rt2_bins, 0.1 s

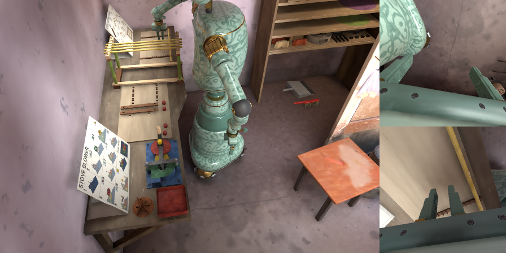R 331 -574 909, 0 0 -100, -96 28 0, 21. L -22 361 636, 6 -4 -100, 8 100 -4, 110. Base. Camera 310 1436 2020, -6 -68 -73, -99 13 -4

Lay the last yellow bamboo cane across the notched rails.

0 115 118 124 128 127 140 206 128 128 128 128 128 128 0 128 128 128
